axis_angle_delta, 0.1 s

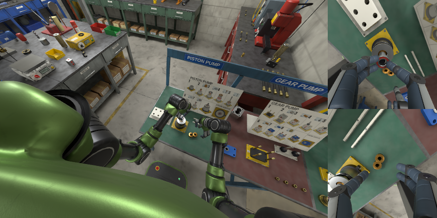R 460 -96 956, 0 0 -100, -64 -77 0, 62, tips 0 -40 145, 12 39 147, -12 39 146. L 510 54 976, -2 -2 -100, 77 -63 0, 16, tips 0 17 144, 12 -16 146, -12 -16 146. Base. Camera 94 27 1701, 49 21 -85, 39 -92 0

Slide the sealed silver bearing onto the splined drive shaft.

right position: 0.1 0.0 0.0; rotation: -0.12 0.99 0.00 0.1; gripper: 6.2; index: 0.0 0.0 0.0; middle: 0.0 0.1 0.0
left position: -0.1 0.0 -2.2; rotation: 0.40 0.92 -0.01 0.5; gripper: 0.1; thumb: 0.0 -1.4 -0.5; index: 0.0 1.1 -0.4; middle: 0.0 1.1 -0.4
